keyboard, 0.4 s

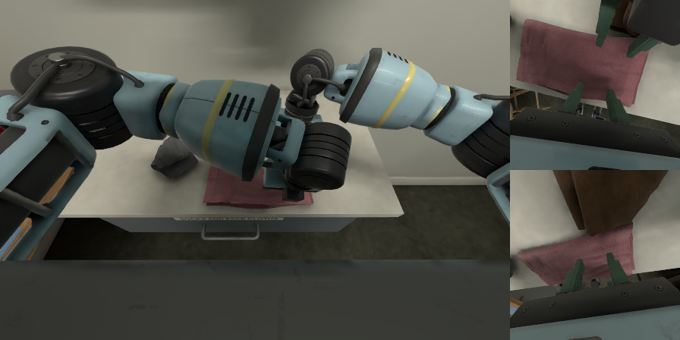R 76 408 295, -15 96 -23, 99 13 -10, 42. L 58 407 209, -14 95 28, 99 14 -1, 42. Base. Head 0 58. Camera 1251, 0 85 53, 100 0 0

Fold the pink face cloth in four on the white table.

R> a4 f5 q3 j1 L> d11 f4 s3 i1 q4 j1
